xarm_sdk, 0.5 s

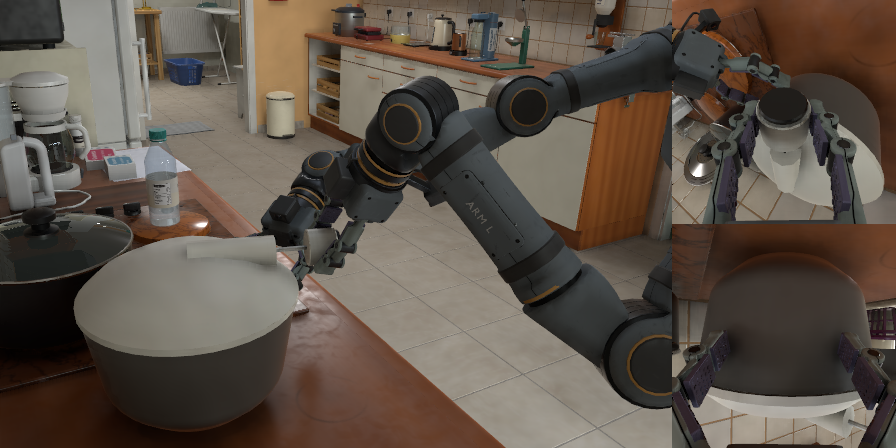R 675 171 954, 23 84 -49, -97 26 0, 98. L 555 209 1051, 51 -27 -82, -41 76 -51, 44. Camera 350 905 1371, 25 -89 -37, -96 -27 2
right.set_servo_cartesian([675.1, 171.0, 953.7, -179.9, 60.8, -105.1])
right.set_gripper_position(785)
left.set_servo_cartesian([555.3, 209.4, 1050.8, -148.1, 15.8, -142.0])
left.set_gripper_position(349)

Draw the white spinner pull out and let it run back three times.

right.set_servo_cartesian([675.9, 172.5, 953.3, -180.1, 60.8, -105.4])
right.set_gripper_position(777)
left.set_servo_cartesian([552.2, 207.9, 1050.4, -147.7, 17.0, -141.9])
left.set_gripper_position(272)
